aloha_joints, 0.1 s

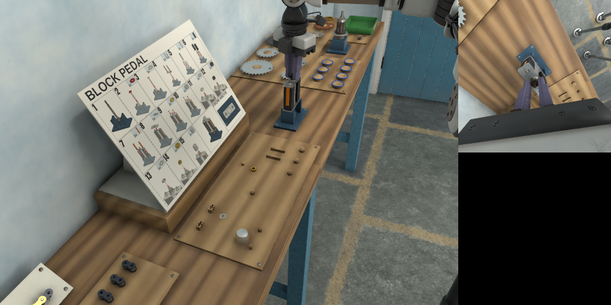R joints 85 97 -88 95 97 -91 122, 667 -328 145, 0 -1 -100, -92 38 0, 16. Torso joints 688. Camera 354 624 643, 39 -69 -61, -89 -45 -7
[1.485, 1.693, -1.541, 1.652, 1.688, -1.590, 2.132, 0.14, 0.688]

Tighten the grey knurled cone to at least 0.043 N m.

[1.485, 1.692, -1.541, 1.653, 1.687, -1.590, 2.195, 0.09, 0.688]
